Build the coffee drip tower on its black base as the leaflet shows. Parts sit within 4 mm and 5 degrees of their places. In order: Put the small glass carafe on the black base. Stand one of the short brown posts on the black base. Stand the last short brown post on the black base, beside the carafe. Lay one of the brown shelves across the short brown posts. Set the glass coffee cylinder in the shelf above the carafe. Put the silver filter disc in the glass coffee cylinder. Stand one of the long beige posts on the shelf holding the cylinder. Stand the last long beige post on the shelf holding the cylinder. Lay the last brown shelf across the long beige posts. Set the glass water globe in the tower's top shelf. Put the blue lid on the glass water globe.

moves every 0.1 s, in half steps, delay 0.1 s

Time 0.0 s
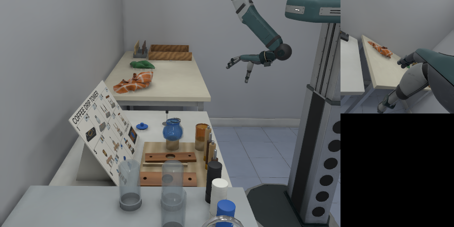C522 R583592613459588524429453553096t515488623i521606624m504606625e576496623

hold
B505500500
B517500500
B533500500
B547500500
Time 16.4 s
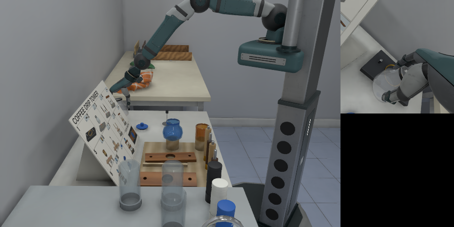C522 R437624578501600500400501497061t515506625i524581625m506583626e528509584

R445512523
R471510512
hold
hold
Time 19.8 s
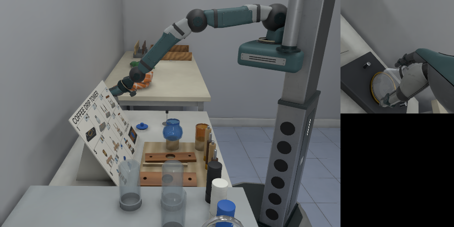C522 R423633581479597507403480488087t515495624i524595625m506597625e527528585

hold
R500496500
R500478500
R500456500
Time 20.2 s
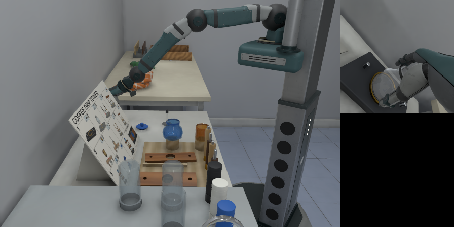C522 R423632581479597507403480488088t515496624i524599626m506598625e527527585

R500438500
R502434499
R514442494
R532456485501498498500
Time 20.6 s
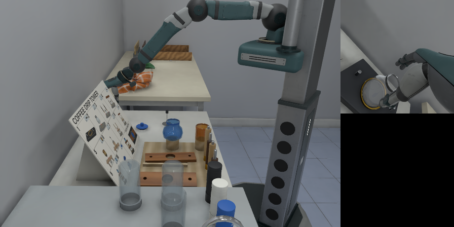C522 R423622581479597507403479488088t515496624i524599626m506598625e527516585

R557466469501494498500
R581472456501492498500
R595478450499492498500
R598482446499492496500
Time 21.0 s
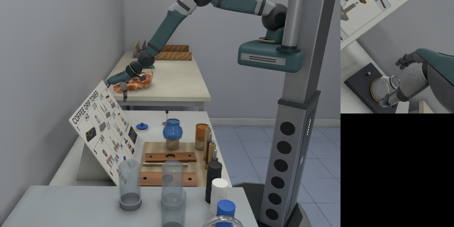C522 R437613574479597507403480484088t515496624i524599626m506598625e530501583

R599484443497490495500
R598486440497490495500
R598488438498488493500
R597488436498488493500
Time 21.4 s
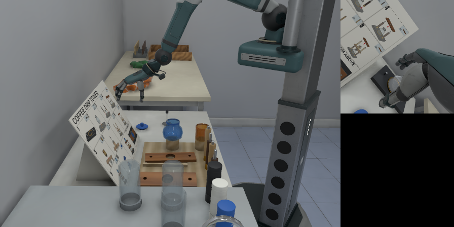C522 R455610564480598504404482479088t515496624i524599626m506598625e535487577

R596488433498486493500
R594488433500486494500
R593490430500484494500
R593490430498484493500
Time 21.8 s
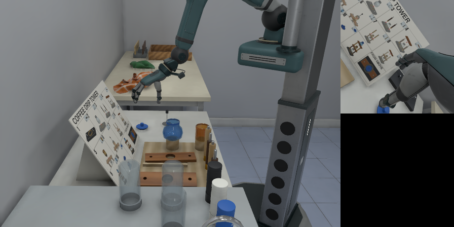C522 R477607549484599502406486469088t515496624i524599626m506598625e542478570

R591490428499482491500
R590490425500482492500
R587490422500480492500
R586490418500480492500
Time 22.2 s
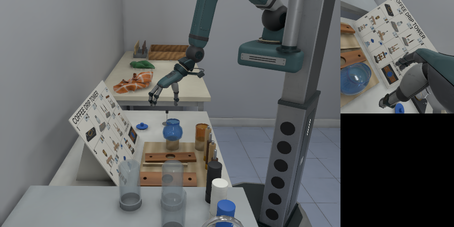C522 R496605535489599500410490457088t515496624i524599626m506598625e549472562

R583490414500478492500
R581490414500478492500
R578490411500478492500
R575490406500476494500
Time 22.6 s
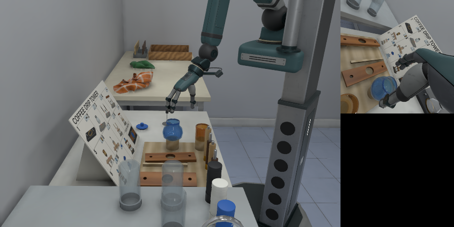C522 R513603518495600499418495443088t515496624i524599626m506598625e557468552

R570492402502476494500
R565494398502476494500
R560498399502476494500
R557502402501478496500
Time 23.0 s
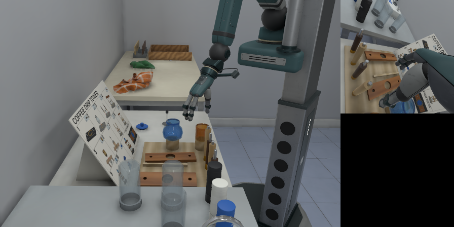C522 R526602498499600500429499430088t515496624i524599626m506598625e565466543

R549508421499482498500
R538510445498488499500
R523506472498492499500
hold
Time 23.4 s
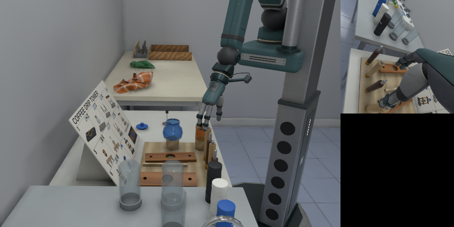C522 R535603484500600500438500422088t515496624i524599626m506598625e571469535

hold
hold
R496516499500500500500t500506500i500495500m500494500
R492536498500502500500t500512500i500489500m500488500
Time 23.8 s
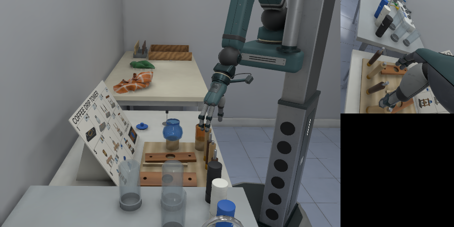C522 R536603483500600500438500421088t515496624i524598626m506598625e571469535

R494554498t500512500i500489500m500488500
R496562499t500511500i500490500m500488500
R500564500t500511500i500490500m500488500
R500560500t500511500i500489500m500488500
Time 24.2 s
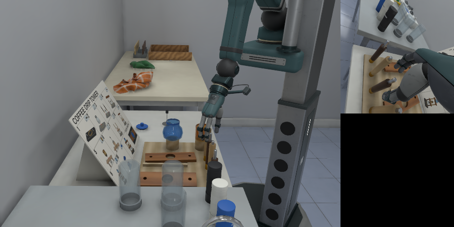C522 R534615483500600500438500422060t515509624i524585626m506584625e567477530

R500548500t500510500i500489500m500488500
R501534502t500509500i500495500m500495500
R501518502t500502500i500494500m500496500
Rt500503500
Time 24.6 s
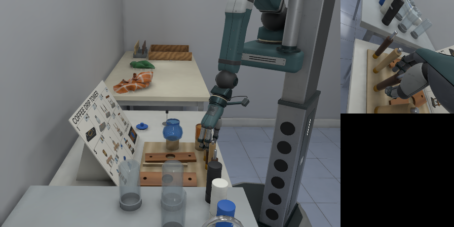C522 R535624483500600500438500422037t515521625i524574626m506572626e564486526

R500500500i500497499m500497499
Rt500510498i499494498m500495498
Rt500505500i500494500m500495500
Rt500504500i500497501
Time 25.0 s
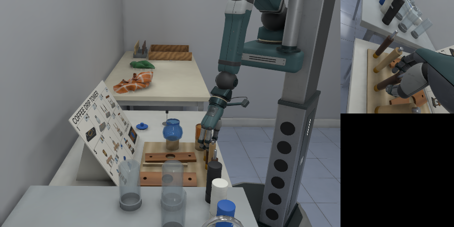C522 R535624483500600500438500422031t515524624i524570625m506569625e564487526

Rt500502501i500498501m500497501
Rt500503500i500495500m500495500
Rt500504500i500494500m500495500
Rt500505500i500494500m500495500
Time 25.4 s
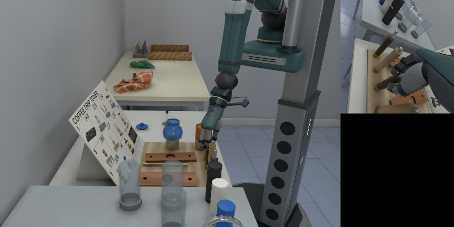C522 R535624483500600500438500422019t515529624i524564626m506563625e564487526

Rt500499500i500494500m501500500
Rt500501499i500498499m500499499
Rt500506498i500497498m500497498
Rt501512497i499497498m499495498
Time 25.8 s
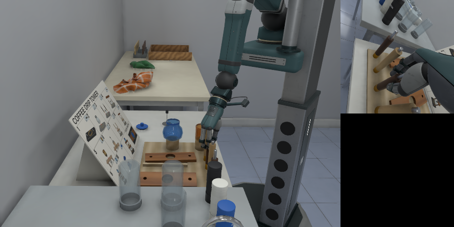C522 R535624483500600500438500422017t515528624i524560626m507562625e564487526

Rt501509498i499497499m500497499
Rm500497499
hold
Rm500496499
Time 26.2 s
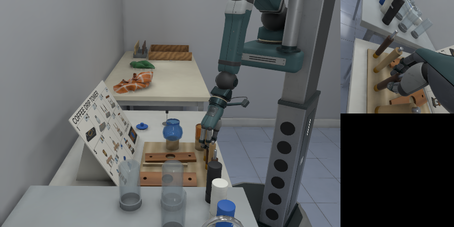C522 R535624483500600500438500422015t516531624i524560625m506561625e564487526

hold
R500496500
R500478500
R498458501
R482442505500504500500
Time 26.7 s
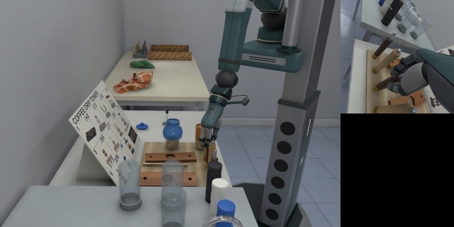C522 R535622483500600500438500422015t516530624i524560625m506561625e564485527

R463436512500508500500t500508498
R436438524500514500500t500510498i499495499m500495498
R417444537500518500500
R407452551500522500500
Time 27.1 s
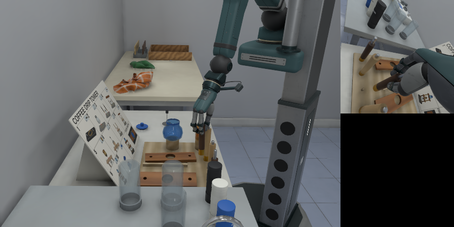C522 R527610486500600500433500425015t515531624i524560625m507561625e565476533

R407460559500522500500t501510497
R409466566500522500500
R409468571500522500500
R410470575500522500500
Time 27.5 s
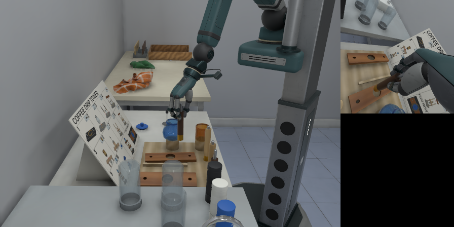C522 R506601498500600500421500438015t515531624i524560626m507561625e560471544

R413474578500522500500
R417478581500522500500
R418480584500522500500
R417480586501520502500
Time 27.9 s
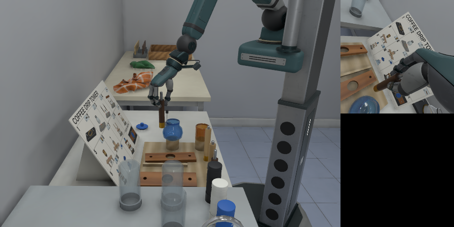C522 R489596514501600500412500452015t515531624i524560626m507561625e555469553

R419482588501520502500
R422484589500522500500
R424488592500522500500
R426490592500520500500
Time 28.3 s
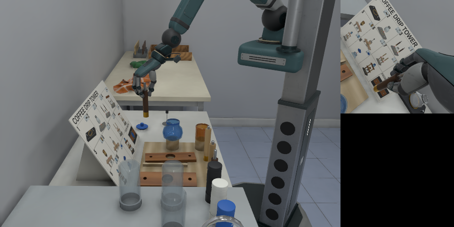C522 R472592531500600500406500466015t515531624i524560626m507561625e550470562

R426492592502518501500
R427492595501518502500
R429496595499520502500
R431498596500520500500
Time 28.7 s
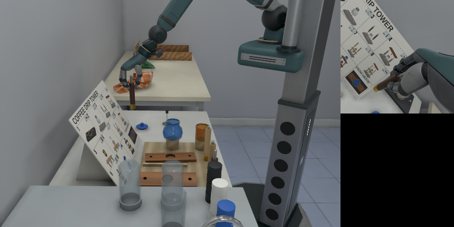C522 R457591550500600500402500479015t515531624i524560626m507561625e544473571

R431502596500518500500
R433504597501516502500
R435508597501516502500
R436514600500516500500
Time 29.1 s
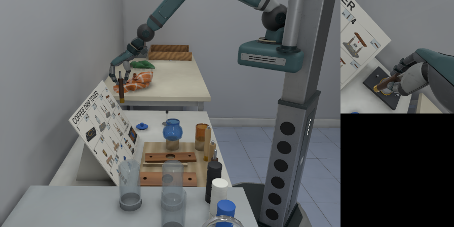C522 R445591567500600500400500491015t515531624i524560626m507561625e539480580

R437520598500516500500
R439528596500516500500
R444538594499514502500
R451554583501512502500m499494497
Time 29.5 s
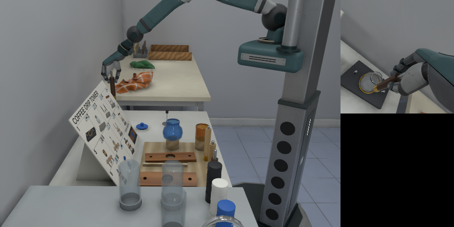C522 R431595587501600500400501502015t515531624i524560626m507561625e532492588

R459564571501510502500
R473564546
R487556523
R498532508
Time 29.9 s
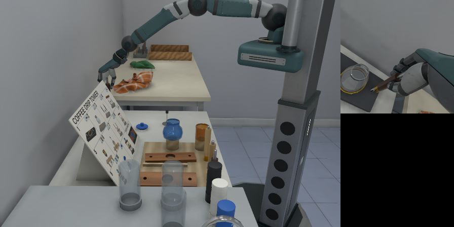C522 R422609602501600500400501510015t516531624i523560626m506561625e528511595

hold
hold
R500500500
hold
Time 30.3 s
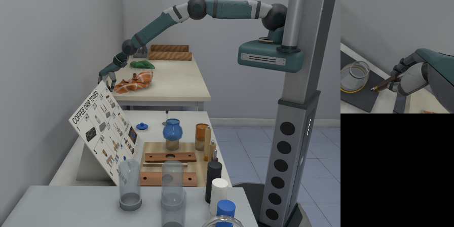C522 R422612602500600500400500510015t516531624i523560626m506561625e528515595

hold
R496508499
R495518496
R497522497
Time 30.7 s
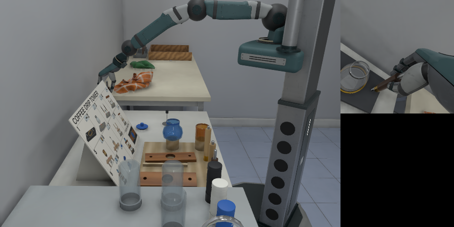C522 R422613602500600500400500510015t516531624i523560626m506561625e528516595

R498520499
R498518499
R500522500
R500524500
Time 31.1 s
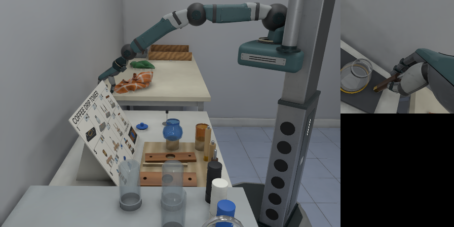C522 R421618602500600500400500509015t516531624i523560626m506561625e527522595

R502526501
R500516500
hold
hold
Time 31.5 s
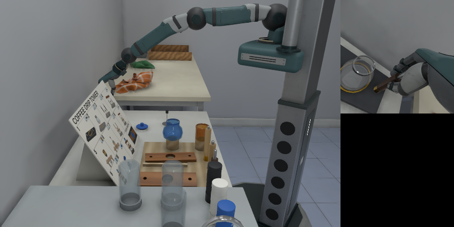C522 R421621602500600500400500509015t516531624i523560626m506561625e527526595

Rt500507498i500496499m500496499
Rt500502500i500499500m500499500
Rt500499500i500501500m500501500
Rt500497500i499504500m500503500
Rt500495500i500506500m500505500
Rt500489500i500513500m500512500
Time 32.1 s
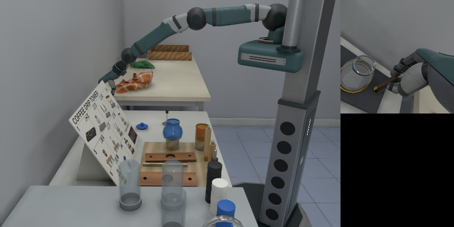C522 R421622602500600500400500509018t515529624i524561626m506562625e527526595

Rt500492500m500510500
Rt500495500i500507500
Rt500499500
hold
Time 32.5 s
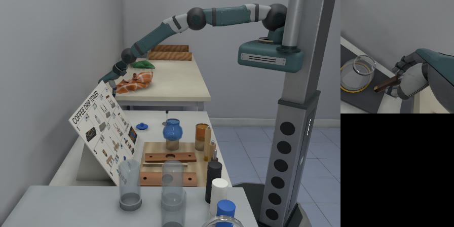C522 R421622602500600500400500509038t515520624i524573626m506573625e527526595

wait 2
R500496500
R502478501
R502456501
R499438502
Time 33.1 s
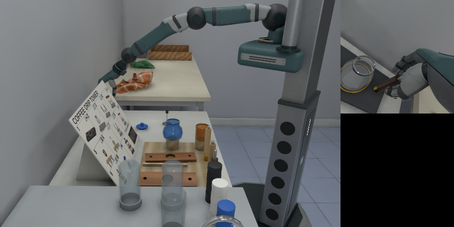C522 R421620602500600500400500509039t515520624i524573626m506574625e527524595

R500432500
R507436492
R518446476501498498500
R537462453501494498500
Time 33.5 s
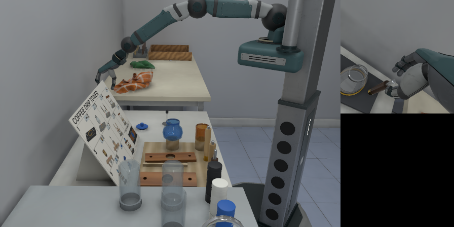C522 R422607601499600500400499509039t515520624i524573626m506574625e528512595

R553478430500490500500
R564488415500488500500
R569494410501486498500
R570498407501484498500
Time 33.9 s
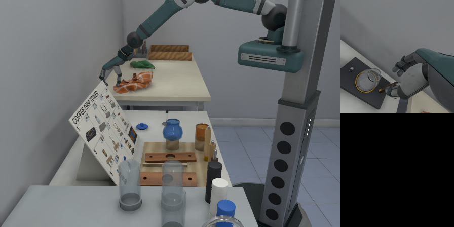C522 R432601588499600500400499503039t515520624i524573626m506574625e531496589

R570500407501484498500
R570500407500484500500
R569498406498484499500
R569500404499484498500
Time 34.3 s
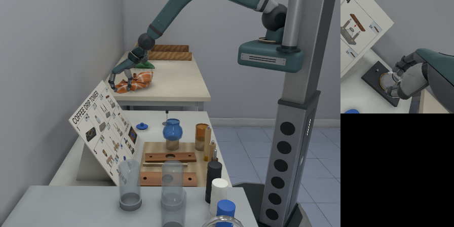C522 R444601572500600500400500493039t515520624i524573626m506574625e536485580

R571500405501482498500
R570500407500480500500
R570500407500480500500
R571500405499480498500
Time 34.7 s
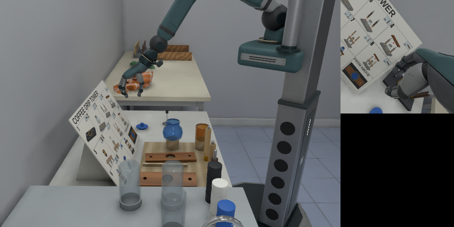C522 R461601550499600500402499478039t515520624i524573626m506574625e541478571

R571500405499480498500
R571500405500480500500
R571500405500478500500
R571500405500478500500
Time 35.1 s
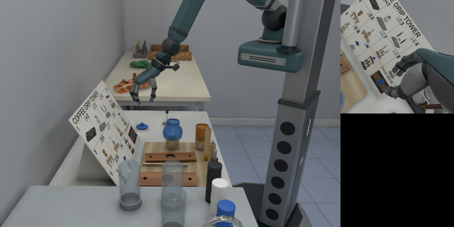C522 R473601534500600500406500466039t515520624i524573626m506574625e546475562

R571500405501478498500
R571498405498478499500
R573498405498478499500
R573500405500478500500
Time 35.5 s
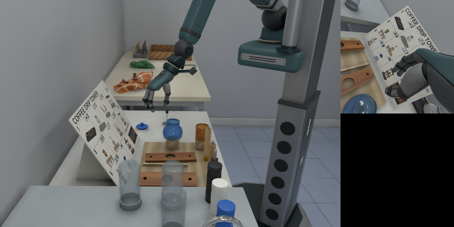C522 R488601515500600501413500452039t515520624i524573626m506574625e552473552

R573500405501478498500
R573500405501478498500
R573500405500478500500
R573502405500476500500
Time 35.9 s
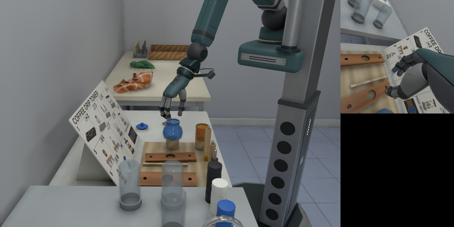C522 R502601496500600500421500438039t515520624i524573626m506574625e559472543

R573502405500478500500
R572502407498478499500
R572502407498478499500
R572504409498478499500
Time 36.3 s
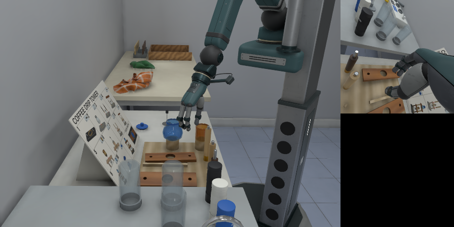C522 R517601477500600501433501426039t515520624i524573626m506574625e566474534

R567506412498480499500
R555508429498484499500
R542508450500490500500
R523504472500494500500
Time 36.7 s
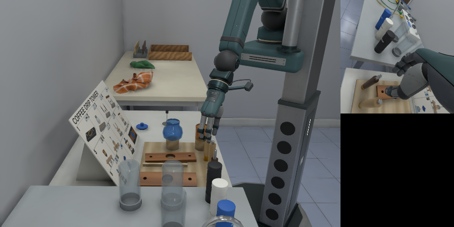C522 R530602458500600500445500417039t515520624i524573626m506574625e572478526

hold
R502500499
R502500501
R502502501t500501500i500498500
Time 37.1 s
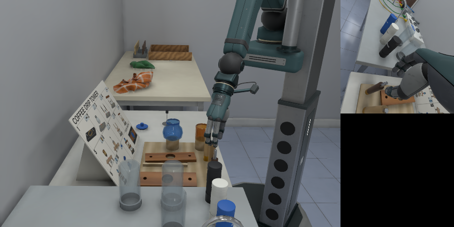C522 R534603453500600500448500415039t515520624i524573626m506574625e574479524

R500516500t500505499i500496499m500498499
R500534500t500503500i500497500m500497500
R500552500t500504500i500498500m500499500
R500562500t500507499i500497499m500498500
